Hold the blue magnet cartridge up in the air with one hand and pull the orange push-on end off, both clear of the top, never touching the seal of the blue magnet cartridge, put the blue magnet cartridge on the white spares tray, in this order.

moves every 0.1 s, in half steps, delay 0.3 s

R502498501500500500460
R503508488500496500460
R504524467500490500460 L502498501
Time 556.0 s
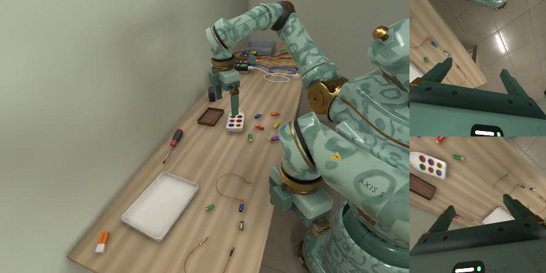C537 R505599419499600500536500407110e558548469 L532613319500600501536501407110e571562258

R504542441500480500460
R505556421500472500468
R506562409500466500500
R507562403500462500500
R507560403497460501500
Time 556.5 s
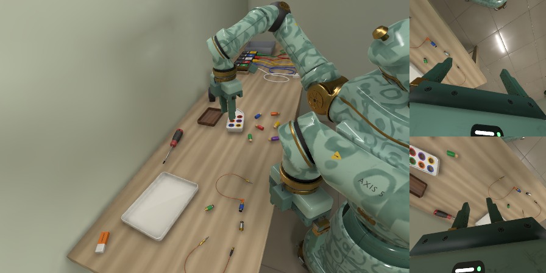C537 R505605410500600500546500411036e554547466 L532613319500600501536501407110e571562258

R510562402497458501500e427510435
R509564404497456501500e419532437
R508564405497456501500e418548436
R506570409497454501500e420558435
R505576413497454501500e422574432
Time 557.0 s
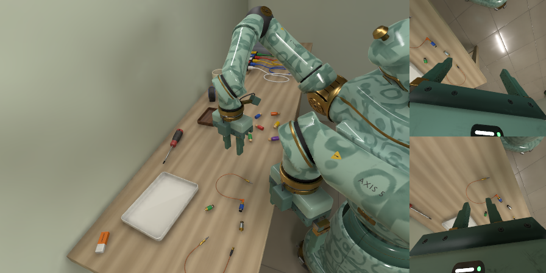C537 R507622385500600501574501432036e536546450 L532613319500600501536501407110e571562258

R504574429497462501500e437574443
R503564454497474501500e459556460
R503546476497484501500
R502528489
R500514496
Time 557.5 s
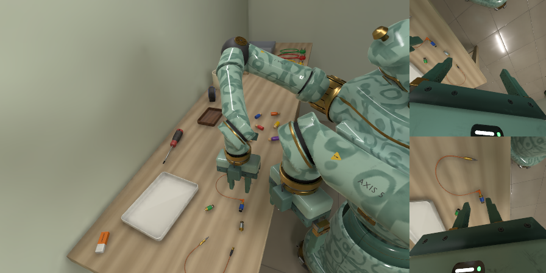C537 R508641364500600501593500463036e516561433 L531613319500600501536501407110e571562258

hold
hold
hold
hold
hold
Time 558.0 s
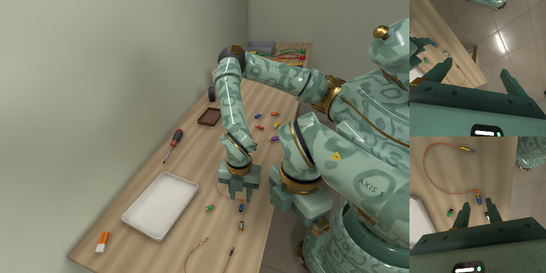C537 R508647361500600500595500468036e513566429 L532613319500600501536501407110e571562258

R502498501
hold
hold
R502500501
R503512499500502500500
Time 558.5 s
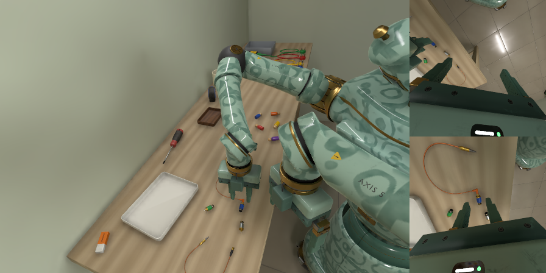C537 R508647362500600500595500468036e513566429 L532613319500600501536501407110e571562258

R504526498500506500500
R503538495
R502540497
R502530501
R502516501
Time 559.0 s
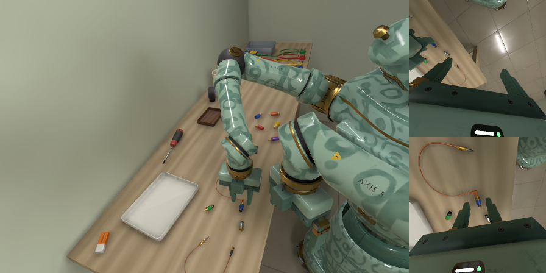C537 R509650361500600500594500466036e512567428 L532613319500600501536501407110e571562258

hold
hold
R500500500
hold
hold
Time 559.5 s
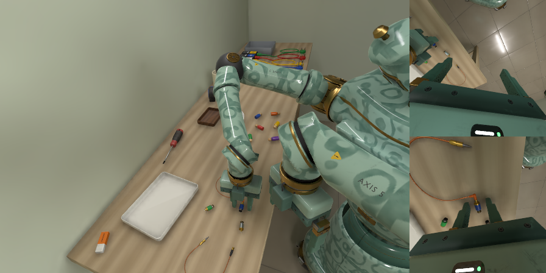C537 R509656361500600500594500466036e511570426 L532613319500600501536501407110e571562258

hold
R502498501498500499464
Re498510506
R502498501500500500500
hold
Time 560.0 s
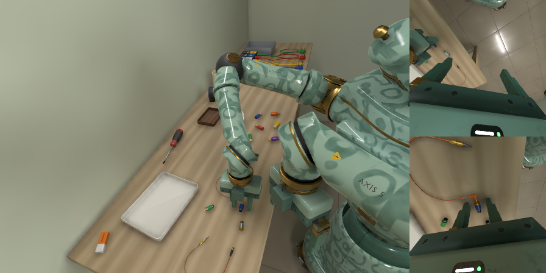C537 R509656361500600500594500466035e511570426 L532613319500600501536501407110e571562258

hold
hold
R500484500 L494502517503514507460
R499468502 L486506536504530512460
R498456506500502500500 L482508555507544519460
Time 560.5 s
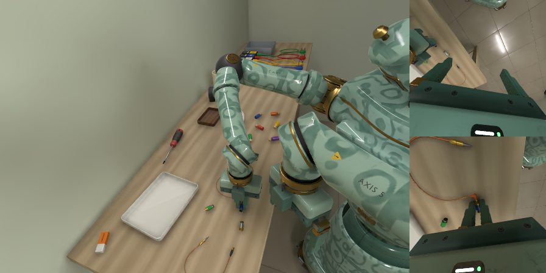C537 R509656361500600500594500466012e511571427 L532613319500600501536501407110e571562258

R496454510499504497500 L479508563507554523460
R494458510499506494500 L478508564504560527460
R490464512497510493500 L479508563502560530485
R490470515495514492500 L481506559501560532500e473554516
R490472515495514490500 L484504559499560532500e474556519
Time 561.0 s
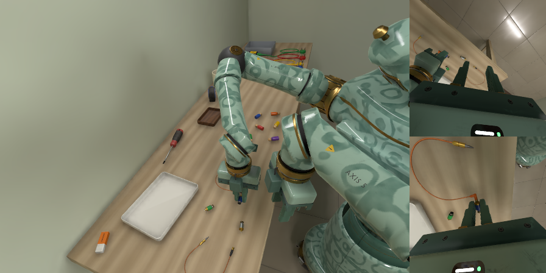C537 R508647362501600499593498464012e513566430 L527615331487599507502508400029e566568261

R490476515496514488500 L484506556496558533500
R490478515498516489500e507504523 L483506553494556536500
R489480517498516489500e505508522 L485506554491556537500
R487482518496516488500 L483504553488554537500
R488482519496516488500 L484504551487552539500
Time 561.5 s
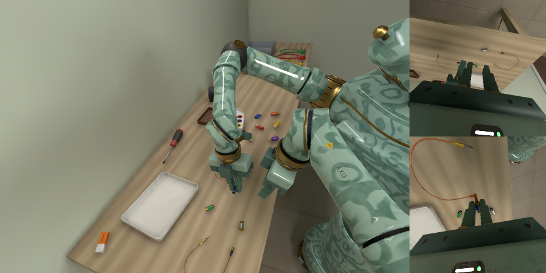C537 R505640366510599494587489453012e516565436 L522617346466592519448498414024e559580267

R488486519499518487500 L486506552484550540500
R485486519499518487500 L482506550480548542500
R484488521497518486500 L484506551479548544500
R486488522497518486500 L483506549477546544500
R487490520500518486500 L482506548475544543500
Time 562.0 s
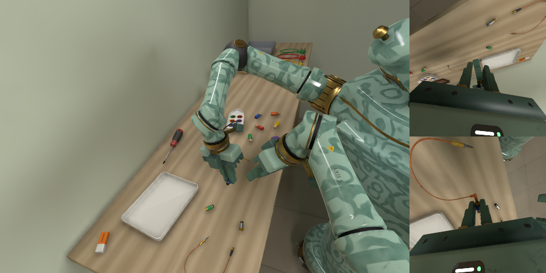C537 R501636371519598489577478441012e517566442 L517619360448580529421466449024e555593274

R486492522500518486500 L482508548474542545500
R485492524499518483500 L479510548473540547500
R484492525499520483500 L476512546470536547500
R483494523501520484500e497524512 L474514545470532547500
R484496521501518484500e489548517 L473516542476524537500
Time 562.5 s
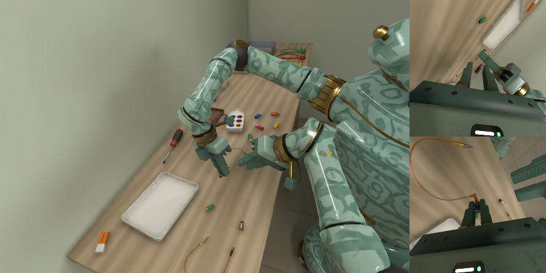C537 R497633377530594483563467429012e519568446 L512621373432563538430429494024e553601281

R485496519501514484500e488572519 L471518534483516523500
R490496515500510488500e490566515 L477512521e501508517
R495498511502508494500e493548507 L486508510498502503500
R498500506e498526506 L493506503
Re499512502
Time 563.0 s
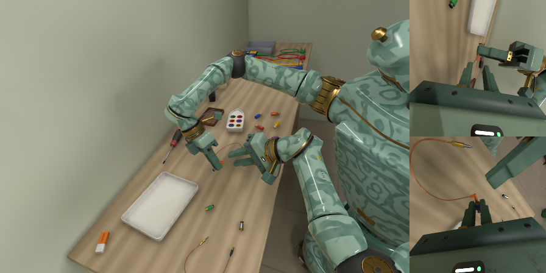C537 R493632382541588477545459421012e517577450 L505625383424549542457413524024e551605288

hold
R501498498500500500500 L502498501
hold
hold
hold
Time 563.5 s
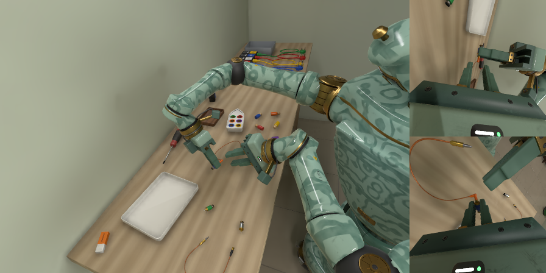C537 R492632383542588477543459419012e517584451 L503626384423548542458412524024e551606289

hold
hold
L503498499
R502498501
hold
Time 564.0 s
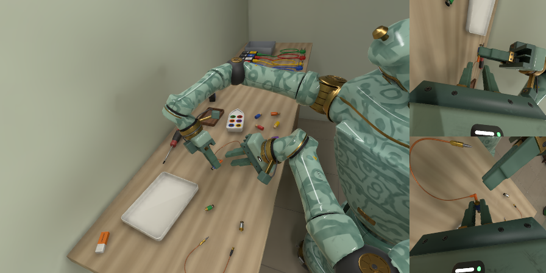C537 R492632383542588477542459419012e517584451 L503626384423548542458412524024e551606289

hold
hold
L490506508502500501500
L479512515
L470516517
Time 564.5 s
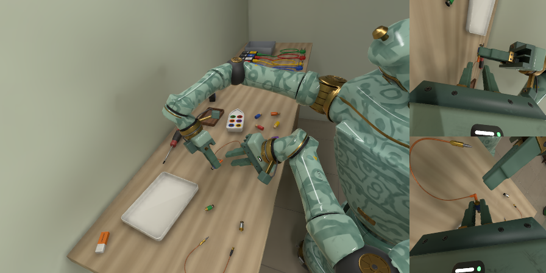C537 R492632383542588477542459419012e517584451 L503625384423548542458412524024e551606289

L471516515
L481512512
L489506507
hold
hold
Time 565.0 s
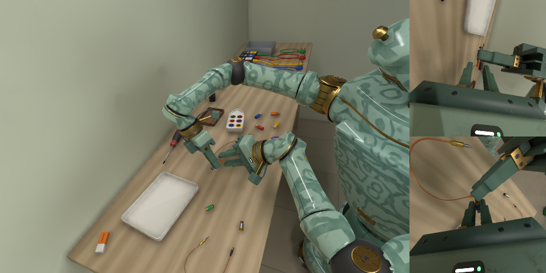C537 R492632383542588477542459419012e517584451 L497629388423548542458412523024e551608293

hold
L502500501499500502476
hold
hold
hold
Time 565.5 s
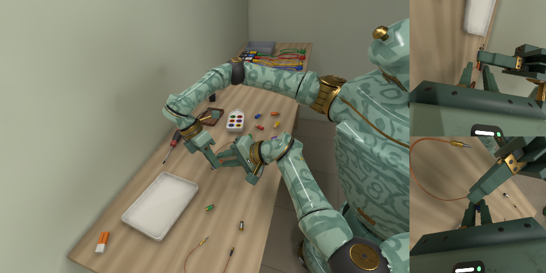C537 R492632383542588477542459419012e517584451 L496630388423548542458412523024e551608294

hold
hold
L507496504
L514494509
L522492514
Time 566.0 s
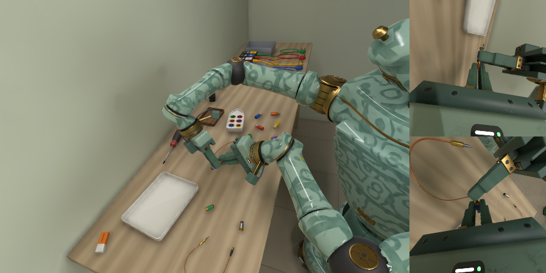C537 R492632383542588477542459419012e517584451 L496630389423548542459412523005e551608294

L529490518
L530488519
L519492512
L510496506
hold
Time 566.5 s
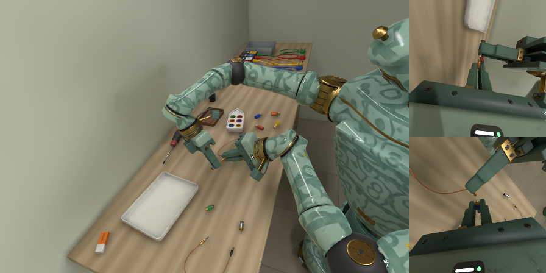C537 R492632383542588477542459419012e517584451 L500629391423547542459412523005e551608296

hold
R477498495501500503500 L502502489494502498500
R448498488505500508500 L500504474487504499500
R416502483512500519500 L497514453476504497500
R398508482516500531500e472494435 L494526439468506494500
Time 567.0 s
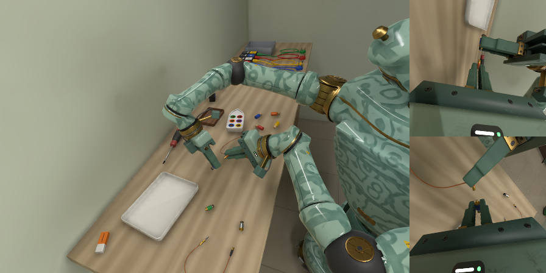C537 R492632383542588477542459419012e517584451 L502628392423548542458412524005e551608297

R389520489520502539500e473500433 L491540433462508493500
R389534491521502542500e477508438 L487552430460510491500
R402554495519500541500e482522450 L487562435468508494500
R417568497517500537500e487524461 L489568443477506495500
R443570500513500525500e490518467 L492562460487504499500
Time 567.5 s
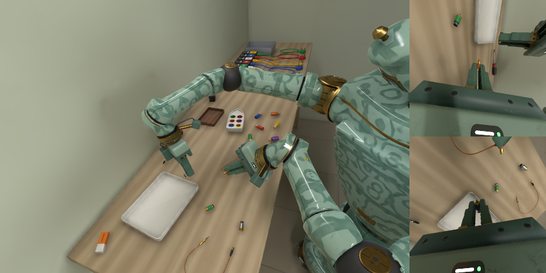C537 R468635380522597489549479415012e510582437 L500635378427561532457423548005e551603290

R467562500506500513500 L498546477494502498500
R486546500 L501530491
R494534501 L500520496
R500520500e499500497 L501510498
R503510499e499494497 L502504501
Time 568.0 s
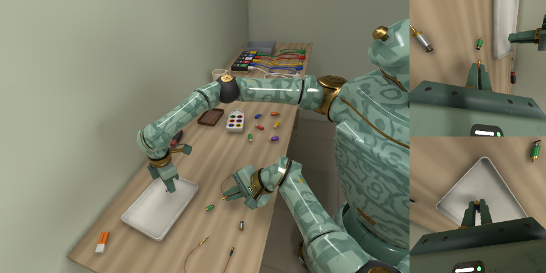C537 R452651380501600500551499414012e507587426 L498650367431567526458432560005e552606283

R502502501 L502502501
hold
hold
hold
R500500500502502501524 L502498501500500500510
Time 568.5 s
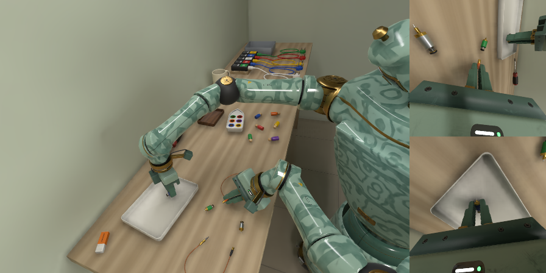C537 R451655379500600499551499414012e507588425 L498652367431567526457433560005e553608283

hold
R502500501500500500500
L500500500
hold
R501498498
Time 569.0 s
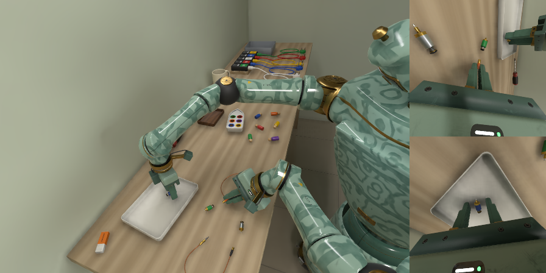C537 R451656379500600500551500414036e507588425 L498652367431567526457432560005e553608283

hold
hold
hold
R502476501 L514484497
R506448502 L527466491e500472486
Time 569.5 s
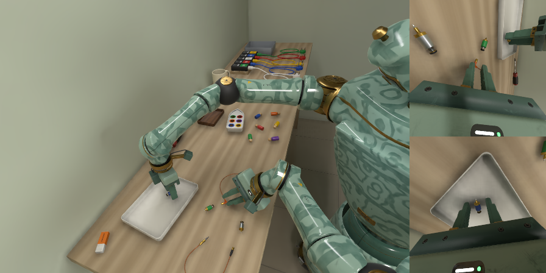C537 R451656379500600500551500414036e507588425 L498653367431567526457432560015e553608283

R515414502 L543432485
R526398504 L550412482
R525408506 L546416484
R518432505 L534436488
R508462503 L518464495
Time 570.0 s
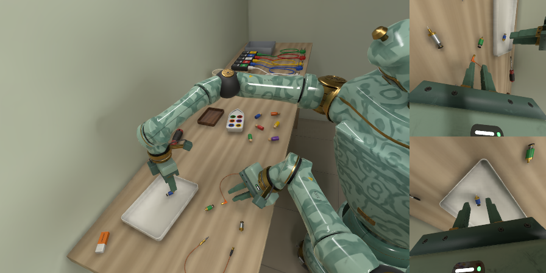C537 R453643380500600499551500414036e508583427 L504643365431567526458432560015e553603280

R504486500
hold
hold
hold
hold
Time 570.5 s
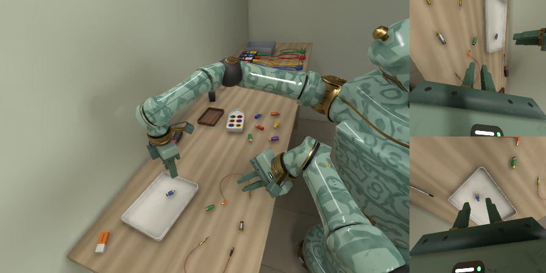C537 R456631381500600500551500414036e510575429 L510632362431567526458433560015e554593276

hold
hold
hold
hold
hold
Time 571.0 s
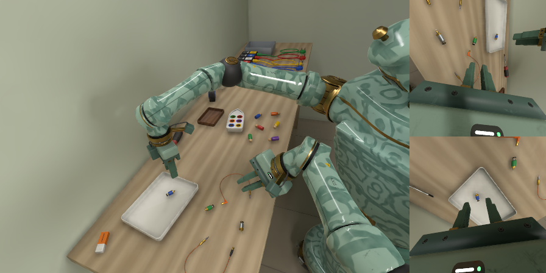C537 R456631380500600500551499414036e510575429 L510632362431567526457433560015e554593276

hold
hold
hold
hold
hold
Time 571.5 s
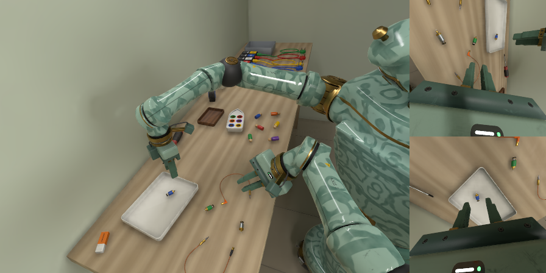C537 R456631380500600500551499414036e510575429 L510632362431567526457433560015e554593276

hold
hold
hold
hold
hold
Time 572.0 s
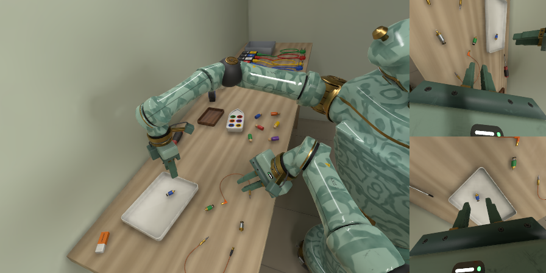C537 R456631380500600500551499414036e510575429 L510632362431567526457433560015e554593276

done
